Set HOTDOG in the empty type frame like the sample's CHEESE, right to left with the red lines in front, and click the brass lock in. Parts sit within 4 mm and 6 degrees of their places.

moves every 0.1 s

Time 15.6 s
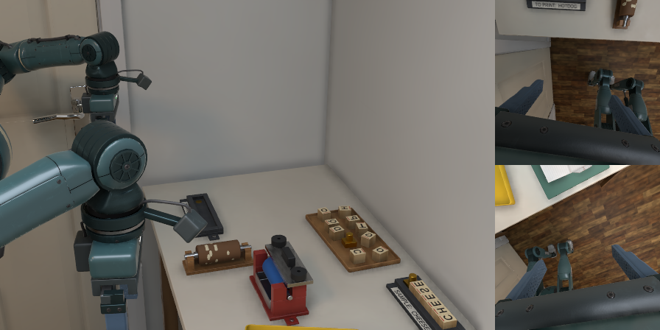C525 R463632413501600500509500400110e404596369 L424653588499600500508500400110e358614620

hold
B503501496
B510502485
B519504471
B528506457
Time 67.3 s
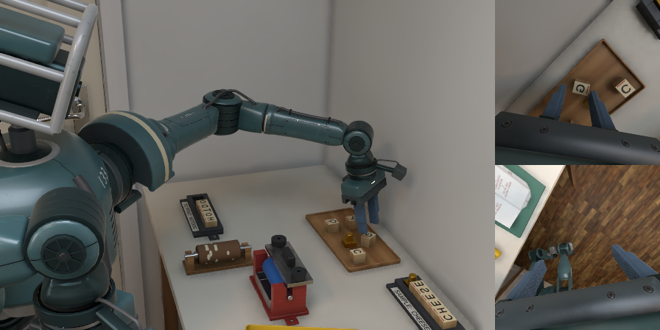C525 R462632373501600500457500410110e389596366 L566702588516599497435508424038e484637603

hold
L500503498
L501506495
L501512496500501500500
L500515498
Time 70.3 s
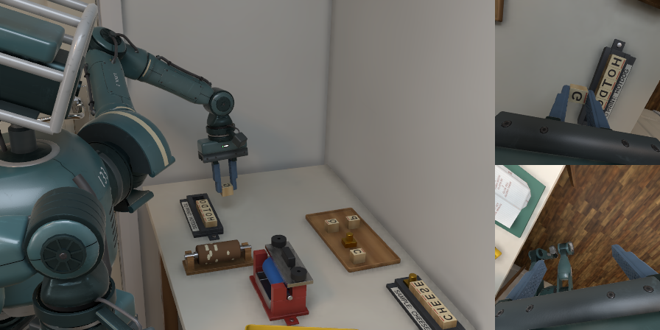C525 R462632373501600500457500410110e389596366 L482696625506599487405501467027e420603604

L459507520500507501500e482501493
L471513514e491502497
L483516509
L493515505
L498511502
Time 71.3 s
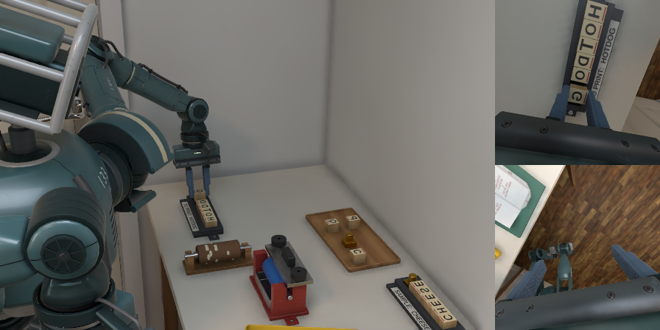C525 R462632373501600500457500410110e389596366 L468704632504599487403500474027e414607603

L501500499
L501501498500499501500
L501503497
L501504497
L501505498
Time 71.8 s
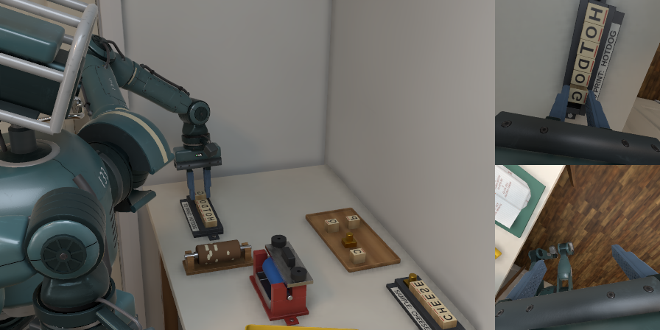C525 R462632373501600500457500410110e389596366 L468705631503599487404500473027e415606604

L501505499
L501505499
L500504499
L500504499
L500503499
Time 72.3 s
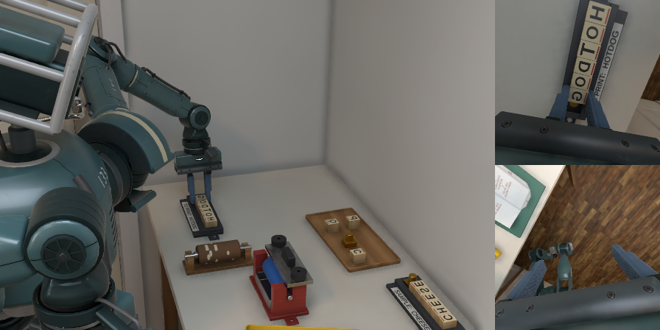C525 R462632373501600500457500410110e389596366 L468707630503599487404500473027e416608604

L500502500
hold
hold
L500501500500500500510
L500501500500500500508
hold
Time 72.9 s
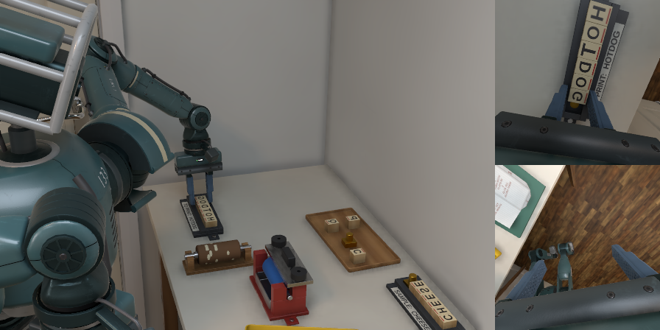C525 R462632373501600500457500410110e389596366 L469708630504599487404500473033e416608605

hold
L500499500
L500493500
L504485498
L516478491
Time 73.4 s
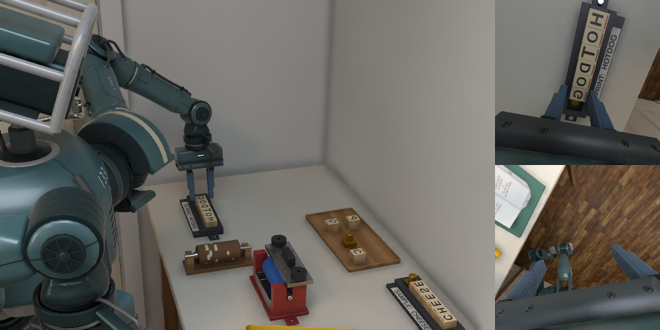C525 R462632373501600500457500410110e389596366 L470703629503599487404500473035e416606604

L531478483501500500500
L545487476502500501500
L554495472502501501500e540491508
L557499470502501500500
L556500470503500500491
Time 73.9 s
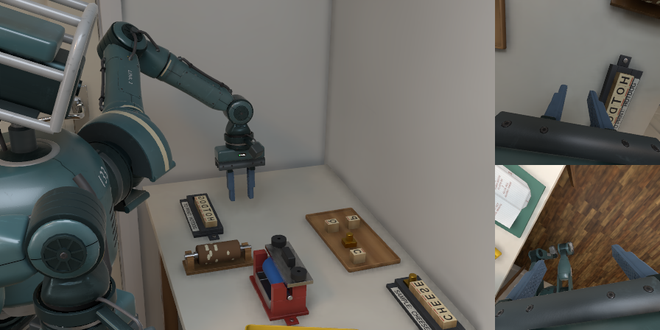C525 R462632373501600500457500410110e389596366 L497698616502600491403499474035e432601606

L556500470503500500500
L557499470502501500500
L556499470502501501500
L556500470503501501500
L556500471503501500500
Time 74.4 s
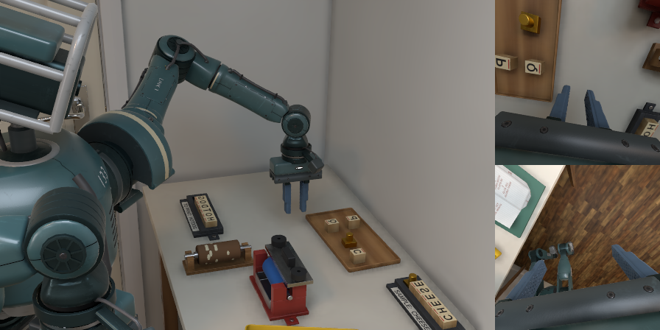C525 R462632373501600500457500410110e389596366 L528698600500600496403499476026e458609609

L555500472503500500500
L550501473502500500500
L544503476502500500500
L536505482
L527507487
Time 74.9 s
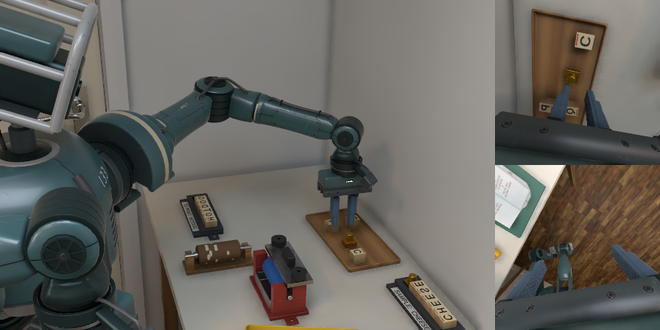C525 R462632373501600500457500410110e389596366 L552700587499600500403499476026e479630606

L515508492
L507508496
hold
hold
hold
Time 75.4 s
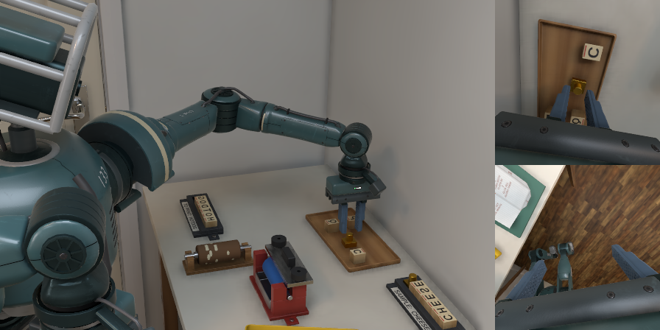C525 R462632373501600500457500410110e389596366 L555702586500600500403500476026e483636604

L500508500
L500516500500499500500
L500517500
L500513500
L499507500
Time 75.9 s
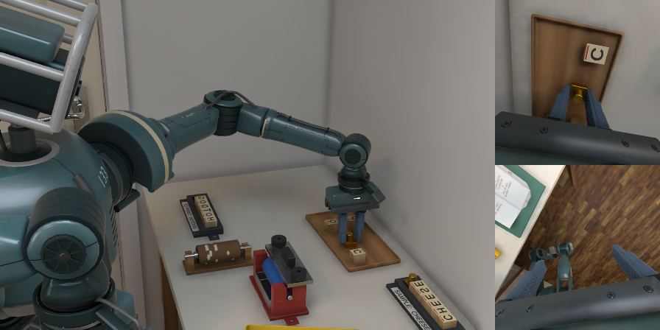C525 R462632373501600500457500410110e389596366 L555708586500600500403500475026e484637603

L499503500501500500474
hold
hold
hold
L501502500
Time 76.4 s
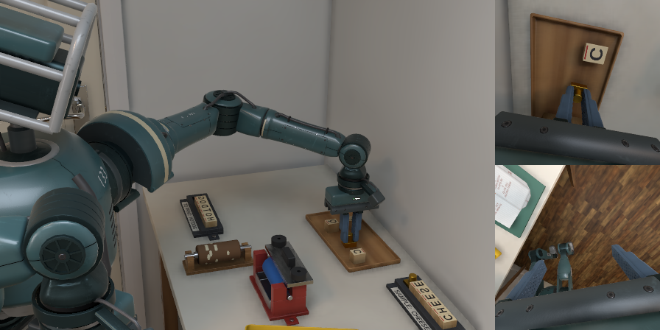C525 R462632373501600500457500410110e389596366 L555709586500600501403500475014e484637603

L501496500
L499488501
L492475505500500499500
L482467510
L467474520
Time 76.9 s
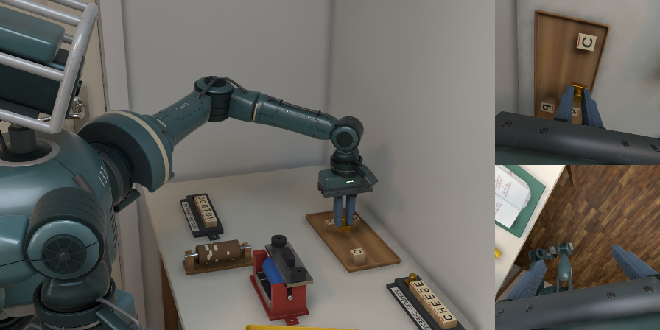C525 R462632373501600500457500410110e389596366 L550698589501600501403501475014e479630606

L454486528e460451511
L447494532e455453507
L446498532
L446500533
L446500533
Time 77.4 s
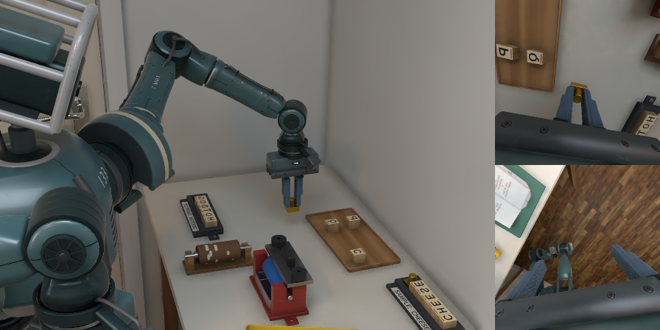C525 R462632373501600500457500410110e389596366 L520696606501600500403501475014e456607609

L446500533
L447500532
L447500532
L446500533
L446500533
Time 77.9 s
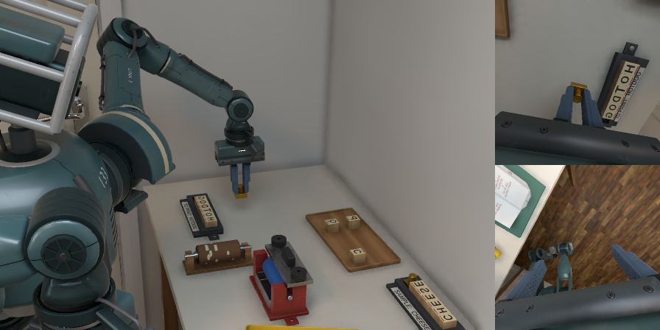C525 R462632373501600500457500410110e389596366 L490696624501600500403500475014e432599605

L447500532
L451502529
L457506526
L469512520
L480516513
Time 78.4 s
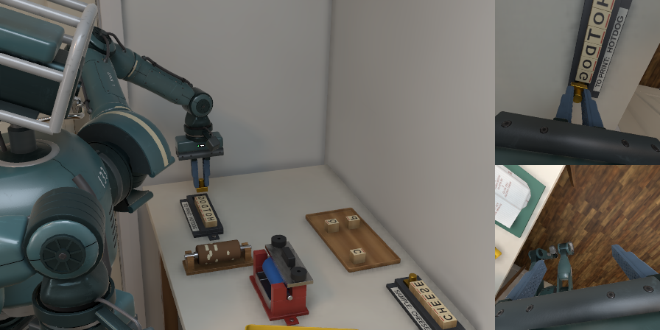C525 R462632373501600500457500410110e389596366 L468700637501600499403500475014e416602602

L491515506
L498511501
hold
L501501500
hold
hold
